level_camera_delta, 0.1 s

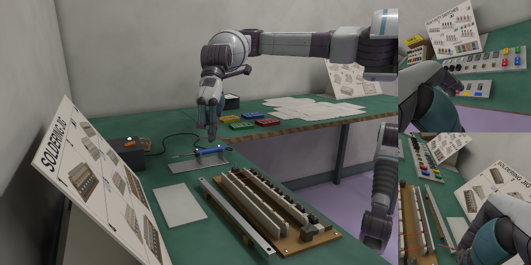R 25 245 694, -4 99 -17, -33 -17 -93, 0, tips 21 45 153, 25 63 154, 8 54 88. L 443 140 330, 0 100 0, 52 0 85, 119, tips 22 14 152, 30 -130 154, 6 -130 154. Camera 1174, -1 32 95, 100 3 0

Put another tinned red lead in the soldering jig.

R538505461500478499501t500503499i500501500m500500500 L500500500
